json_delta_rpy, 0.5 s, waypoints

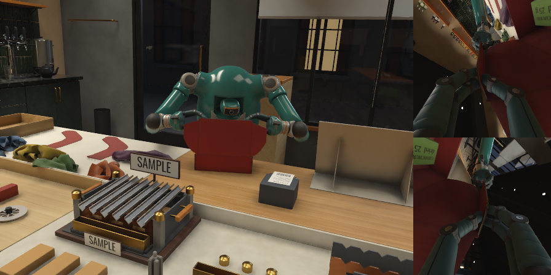R 600 -107 212, 18 98 12, -60 2 80, 0, tips 0 -5 145, 12 13 147, -12 6 145. L 604 90 215, 15 -98 12, 60 -1 -80, 0, tips 0 6 145, 12 -12 147, -12 -5 145. Base. Camera 2037 7 530, -96 -6 -26, -8 100 4

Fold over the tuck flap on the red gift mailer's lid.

{"right": {"position": {"x": 0.0, "y": 0.1, "z": -6.4}, "rotation": {"roll": -0.1, "pitch": -10.5, "yaw": 0.1}, "thumb": {"thumb_x": 0.0, "thumb_y": 26.1, "thumb_z": -17.0}, "index": {"index_x": 0.0, "index_y": -27.2, "index_z": -13.8}, "middle": {"middle_x": 0.0, "middle_y": -19.2, "middle_z": -10.2}}, "left": {"position": {"x": 0.9, "y": 0.4, "z": -4.7}, "rotation": {"roll": -0.2, "pitch": -10.4, "yaw": 0.0}, "thumb": {"thumb_x": 0.0, "thumb_y": -27.0, "thumb_z": -17.0}, "index": {"index_x": 0.0, "index_y": 26.2, "index_z": -13.4}, "middle": {"middle_x": 0.0, "middle_y": 18.2, "middle_z": -10.0}}, "base": {"forward": 0.0, "left": 0.1, "turn_left": 0.0}}
